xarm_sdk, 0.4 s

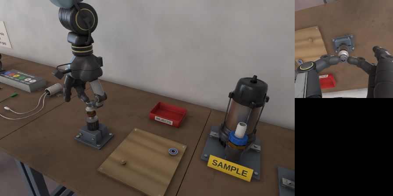R 492 -103 915, 0 0 -100, 19 98 0, 20, tips 0 -24 157, 30 95 176, 0 19 159, -30 99 174. Camera 83 -557 1274, 76 42 -50, 50 -87 3
arm.set_servo_cartesian([491.8, -102.5, 914.7, 180.0, -0.2, 169.2])
arm.set_gripper_position(112)
arm.move_thumb(0.0, -23.9, 157.1)
arm.move_index(30.3, 94.6, 176.5)
arm.move_middle(0.0, 19.4, 159.3)
arm.move_ring(-30.3, 99.2, 174.4)

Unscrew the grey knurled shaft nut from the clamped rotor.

arm.set_servo_cartesian([490.4, -102.3, 913.9, 180.2, -0.1, 214.2])
arm.set_gripper_position(29)
arm.move_thumb(0.0, -15.8, 153.7)
arm.move_index(30.3, 94.1, 176.8)
arm.move_middle(0.0, 5.4, 152.8)
arm.move_ring(-30.3, 94.9, 176.6)
